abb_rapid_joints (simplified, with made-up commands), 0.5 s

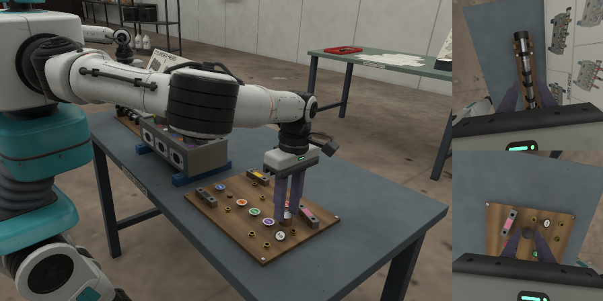R joints 98 84 -113 95 -90 75 -71, 390 -511 34, -1 0 -100, -99 15 1, 38. L joints 92 58 -98 91 -89 84 -65, 494 345 85, 0 0 -100, 99 -15 0, 45. Torso joints 359. Base. Camera -178 -865 504, 65 63 -43, 70 -71 1
T_ROB_R: MoveAbsJ [98.3,83.7,-113.3,94.9,-90.2,75.1,-70.5], v10, fine, tool0;
T_ROB_R: g_MoveTo 37.9;
T_ROB_L: MoveAbsJ [92.3,57.5,-98.1,90.8,-88.7,83.6,-65.3], v10, fine, tool0;
T_ROB_L: g_MoveTo 45.5;
Set_torso [358.6];
Set_base [0.0,0.0,0.0];

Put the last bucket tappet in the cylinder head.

T_ROB_R: MoveAbsJ [97.8,83.7,-113.5,95.3,-90.9,74.2,-70.0], v10, fine, tool0;
T_ROB_R: g_MoveTo 0.0;
